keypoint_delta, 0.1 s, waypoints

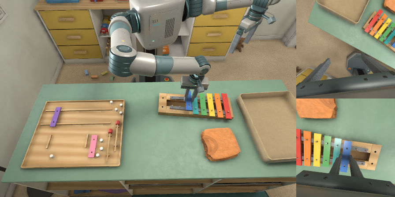R 219 793 545, -1 100 0, -100 -1 9, 29. L 510 632 800, 0 100 0, -79 0 -61, 128. Base. Camera 1658, -1 82 57, 100 1 0

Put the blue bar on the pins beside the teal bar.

R499502500493500501509500499 L500500500498500502500500499 B500500499
